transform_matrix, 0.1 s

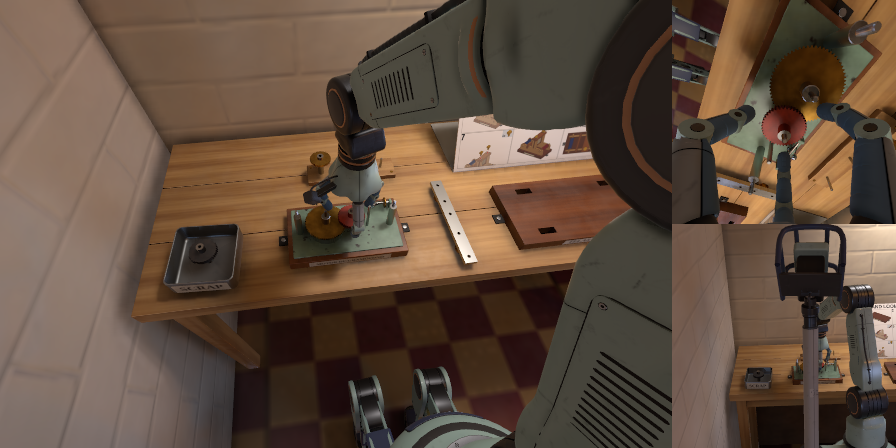R 400 120 83, 1 1 -100, 100 -1 1, 76, tips 0 -45 147, 43 25 147, -38 22 147. Base. Camera 52 200 575, 55 -8 -83, -14 -99 0
matrix: 0.011 1.000 0.006 0.400 1.000 -0.011 0.008 0.120 0.008 0.006 -1.000 0.083; gripper: 0.076; thumb: 0.000 -0.045 0.147; index: 0.043 0.025 0.147; middle: -0.038 0.022 0.147
base: 0.000 0.000 0.000

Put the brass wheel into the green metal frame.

matrix: 0.015 1.000 0.006 0.403 1.000 -0.015 0.008 0.121 0.008 0.006 -1.000 0.111; gripper: 0.077; thumb: 0.000 -0.046 0.147; index: 0.041 0.024 0.146; middle: -0.040 0.023 0.147
